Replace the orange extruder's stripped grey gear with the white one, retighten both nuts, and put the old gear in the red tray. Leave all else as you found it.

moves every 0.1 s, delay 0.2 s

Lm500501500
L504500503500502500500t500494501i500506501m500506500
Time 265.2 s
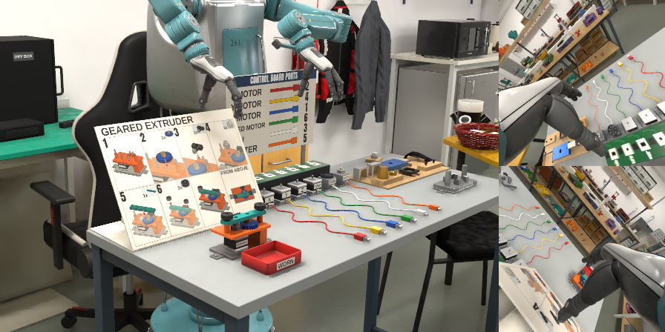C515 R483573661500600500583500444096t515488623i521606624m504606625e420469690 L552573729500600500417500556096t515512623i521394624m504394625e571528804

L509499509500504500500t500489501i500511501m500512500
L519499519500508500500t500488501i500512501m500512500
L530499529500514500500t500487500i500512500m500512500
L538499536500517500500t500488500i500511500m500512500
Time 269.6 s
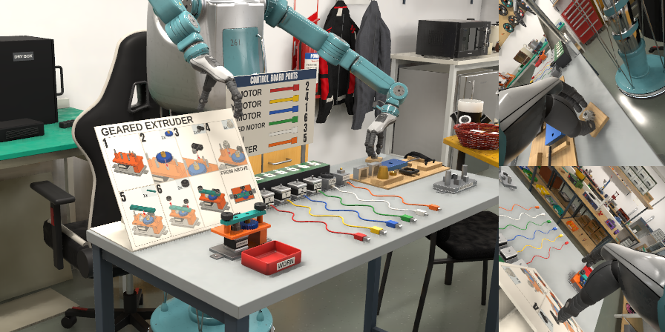C515 R483573661500600500583500444096t515488623i521606624m504606625e420469690 L613636816500600500564500577031t515476625i521430625m504430625e576550851

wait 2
Rt500505501i500495501m500494500 L500501499t500494500i500504500m500504500
Rt500511501i500489501m500489500
Rt500511501i500488501m500488500 Lt500494500i500504500m500504500
Rt500513500i500489500m500488500 Lt500495500i500504500m500504500
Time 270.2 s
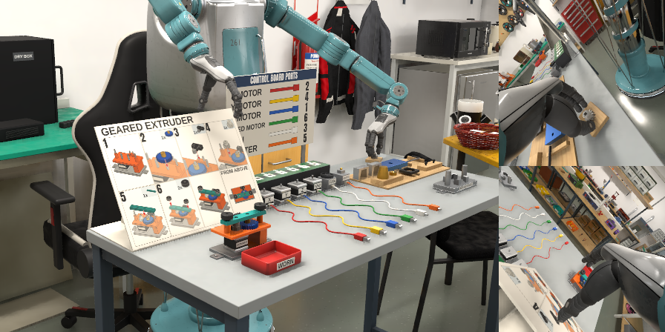C515 R483573661500600500583500444096t515489623i521604625m504605625e420469690 L613636816500600500564500577029t515475625i521431625m504431625e576550851

Rt500512500i500489500m500488500 Lt500496500i500504500m500504500
Rt500512500i500489500m500488500 Lt500495500i500504500m500504500
Rt500512500i500489500m500488500 Lt500495500i500505500m500504500
Rt500511500i500489500m500488500 Lt500495500i500505500m500504500
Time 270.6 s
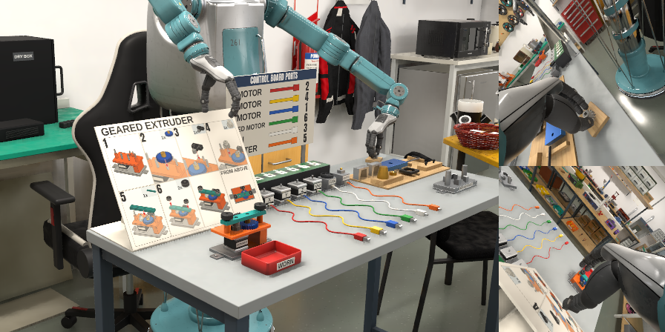C515 R483573661500600500583500444069t515505624i521588626m504589625e420469690 L613636815500600500564500577017t516468625i521436625m504436625e576550850

Rt500501500i500499500m500499500 Lt500500499i500499500m500504500
Rt500505499i500496499m500498499 Lt500501499i500499499m500504500
Rt500502500i500497500m500497500 L500495500m500504500
Rt500504500 L500488499500499500500m500505500
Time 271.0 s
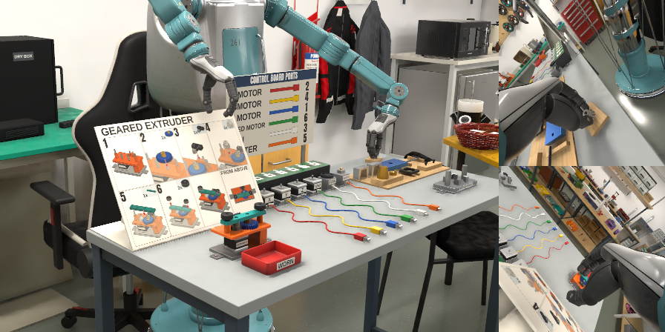C515 R483573661500600500583500444044t515517625i521576626m504576625e420469690 L613636815500600500564500577011t515466625i521438626m504441625e576550850

Rm500499500 L500481499500498500500i500499500m500505500
R501499501t500507499i500495499m500498499 L500474498500496500500m500505500
R507497502t500501500i500499500m500499500 L502462496500493500500t500496499i500501500m500500499e507475533
R515494504t500499500i500501500 L503452493500490500500t500495499i500503500m500499499e506470534
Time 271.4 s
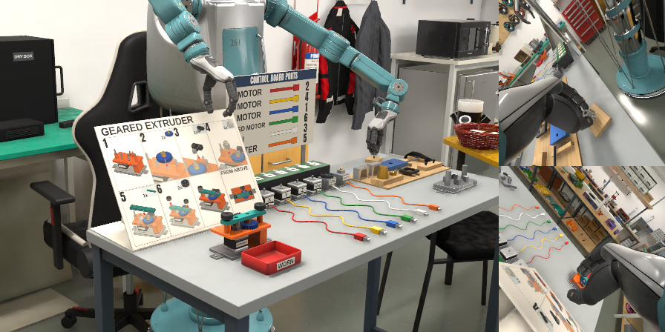C515 R483573661500600500583500444039t515520624i521574626m504574625e420469690 L613632815500600500563500577010t515467624i521437625m504446625e577548857

R527489509 L502446492499488501500t500495499e504471531
R537486514m500501500 L502445491499488501500t500498501i500503501m500502501e501472526
R540488519 L502445488499488501500t500499501i500504500
R539493522 L500447483500487500500t500498501i500505500
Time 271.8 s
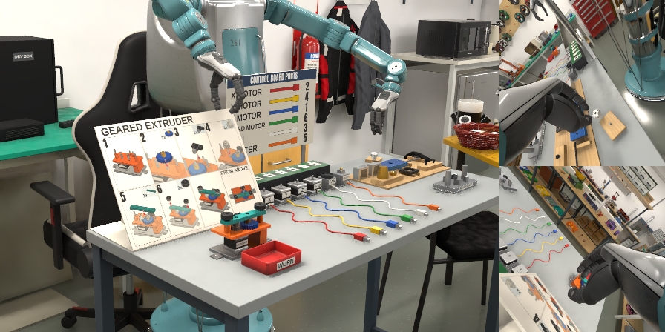C515 R489571663500600500583500444037t515521624i521573625m504573625e426466690 L614613813501600500552499585005t515463623i521439625m504447624e579536871

R537497525e527499497 L498449477500486500500t500496500i500506500
R533498524e519505494 L497455475500487501500t500495500i500505500
R519499514 L497475484500492501500i500506500
R506500504 L499492494t500496499i500503499m500502499
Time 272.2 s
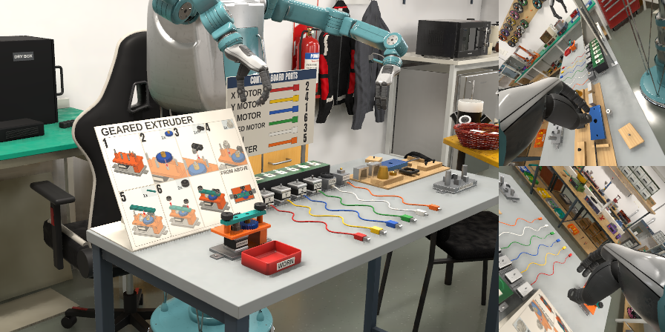C515 R505567672500600500583500444038t515520624i521573625m504574625e440463690 L614590806501600500535499594000t516461624i521444626m504449625e579526878

L500500500t500492497i499506497m500503498
R500500500500500500500 L500500500500500500500i499506497m500503499
R500500500 Lt500496499i500500499m500501500
Lt501496499i500500499
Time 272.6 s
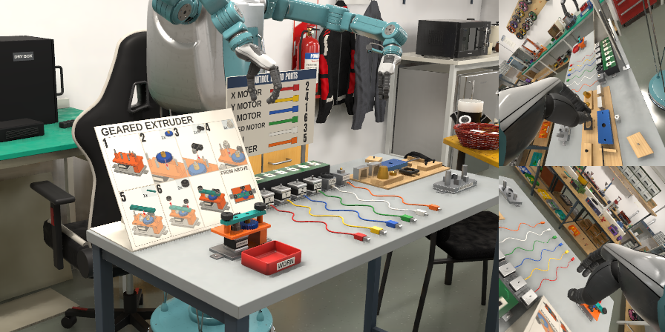C515 R510567676500600500583500444038t515520624i521573625m504574625e442464689 L614584802500600501528499596000t515458624i521449626m504450625e580524878

Lt501497499i500499500m500499500
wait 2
Li501499500
Li501499500m500501500
hold
Li500498500
Lt500497499i500498500
Li500498500
Li500498500
Li500498500
Li500498500
Li500498500
Li500498500
Lt500496499i501498500
Li501498500
Li501498500
Lt500497499
Lt500498499
Lm500499500
Lt500497499i500498500m500499500
Lt501496499i500498500m500500499
Li500498500m500501500
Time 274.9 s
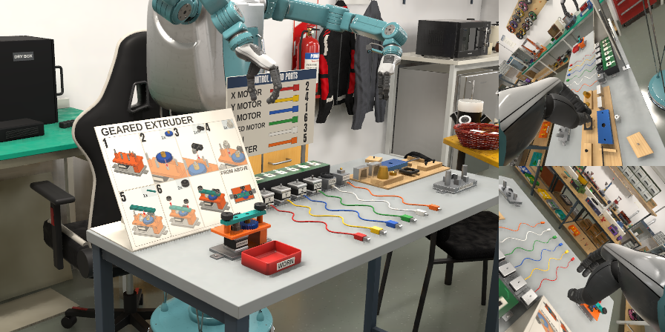C515 R510567676500600500583500444038t515520624i521573625m504574625e443464689 L614584802500600501528499596000t514460624i522450625m504450625e580524878

Li500499500
hold
Li500498500
Li500498500
Li500498500
Li500498500
Li500498500
Lt500496499
Li501498500
Li501498500
Lt500497499
Lt500498499i500497500
Li500497500
Li500497500
Lt501496499i500498500
Li500499500
hold
Li500498500
Li500498500
Li501498500
Li501498500
Li501498500
Lt500497499i500497500
Li500497500
Li500497500
Li500498500
Li500498500
Lt501496499i500498500
Li500498500
Li501498500
Li501498500
Li500498500
Lt500497499i500498500
Li500498500
Li500498500
Li500498500
Li500498500
Li501498500
Li501498500
Li500498500
Li500498500
Li500498500
Li500498500
Li500498500
Li500498500
Li501498500
Li501498500
Li500498500
Li500498500
Li500498500
Li500498500
Li500498500
Li500498500
Li500498500
Lt501496499i501498500
Li501498500
Li500498500
Lt500497499i500498500
Li500498500
Li500498500
Lt501497499i500498500
L499503500t501498499i501497500m500499500
L498509498500502500500t501504500i501491501m500493500
L496520496500504500500t500513500i502484501m500485501
L495534493499506500500t500516500i501485500m500484500
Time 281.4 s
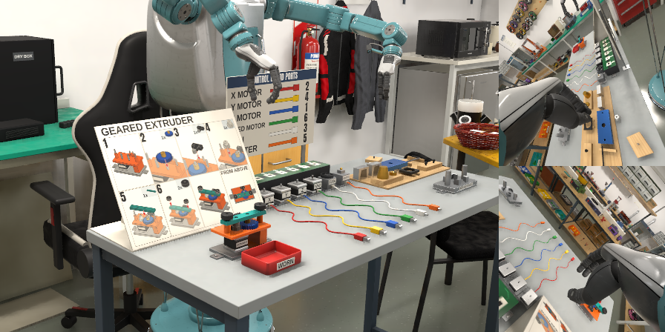C515 R510567676500600500583500444038t515520624i521573625m504574625e443464689 L614584802500600501528499596000t514460624i521450625m504450625e580524878

L493545492499507500500i500485499m500488500
L492550490500508500500i499492499
L491551490500508500500t501502500
L492552490500508500500e498524474
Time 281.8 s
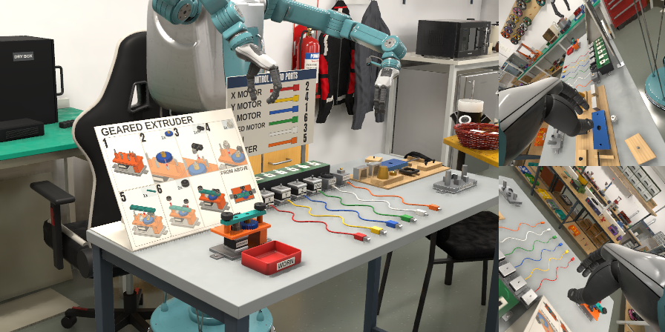C515 R510567676500600500583500444038t515520624i521573625m504574625e443464689 L612597799500600500536500593024t514474624i523435626m504434625e580530873

L493550492500507499500e497523473
L495544494500507499500t501499500i499501500
L496536496500506500500
L498524498500505500500
